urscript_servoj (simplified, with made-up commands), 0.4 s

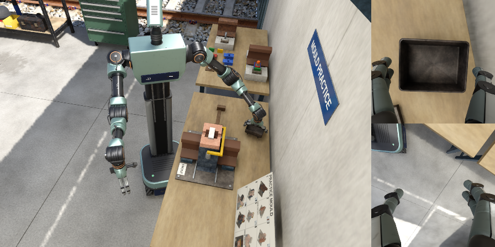R joints 56 4 50 3 -107 -11, 664 -278 309, -1 0 -100, 99 14 -1, 117, tips 0 -68 145, 12 66 147, -12 66 146. L joints -7 49 57 38 -72 -150, 246 684 49, -26 22 -94, 65 76 0, 126, tips 0 85 140, 12 -84 141, -12 -84 141. Torso joints 861. Base. Camera 1388 -144 1469, -66 17 -73, 22 98 2
right: servoj([0.9753, 0.0784, 0.8813, 0.0487, -1.8630, -0.1871])
right: rq_move(19)
right: set_thumb([0.000, -0.068, 0.145])
right: set_index([0.012, 0.066, 0.147])
right: set_middle([-0.012, 0.066, 0.146])
left: servoj([-0.1230, 0.8631, 0.9951, 0.6648, -1.2529, -2.6251])
left: rq_move(0)
left: set_thumb([0.000, 0.085, 0.140])
left: set_index([0.012, -0.084, 0.141])
left: set_middle([-0.012, -0.084, 0.141])
set_torso([0.861])
set_base([0.000, 0.000, 0.0000])

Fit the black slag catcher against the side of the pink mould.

right: rq_move(18)
left: servoj([-0.1079, 0.8503, 0.9638, 0.6498, -1.2343, -2.6399])
set_base([0.000, 0.000, -0.0003])
